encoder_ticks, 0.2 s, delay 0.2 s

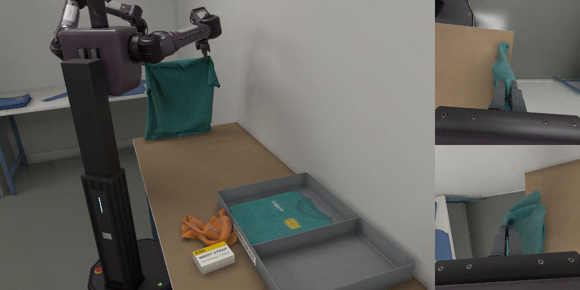R joints 106 41 -96 76 -67 -3 3, 696 -229 1292, 52 11 -85, -70 -52 -49, 3. L joints 139 13 -123 103 -68 31 120, 482 68 1295, 16 13 -98, 79 58 21, 8. Torso joints 935. Base. Camera -1268 -967 1645, 86 30 -40, 31 -95 -5
3248,2516,956,2912,1281,2019,2078,3,3626,2191,654,3223,1279,2406,3410,8,935,0,0,2048

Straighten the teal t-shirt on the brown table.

3225,2557,917,2962,1280,2020,2080,3,3566,2178,670,3284,1324,2345,3506,8,936,0,0,2048
